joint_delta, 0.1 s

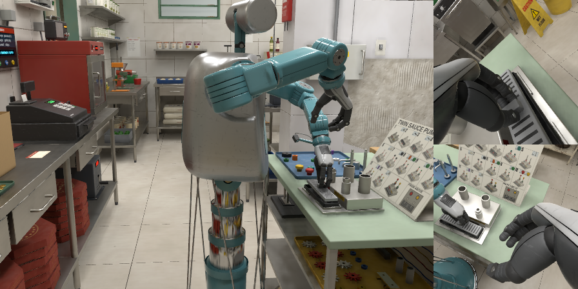R joints 96 107 -73 134 -63 77 -145, 258 -323 334, -35 43 -83, 94 13 -33, 40, tips 15 19 125, 21 74 125, 4 74 125. L joints 77 15 -106 103 59 -38 16, 336 -81 69, 0 0 -100, -13 99 0, 11, tips 14 -33 124, 23 -59 126, 6 -60 125. Torso joints 402. Base. Camera -53 -1414 529, 1 97 -23, 100 -1 0

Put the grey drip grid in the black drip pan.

R500500500500500500500499t500500500i500499500m500500499 L499502500501497501501489t502484494i498509497m500508497 B500500500
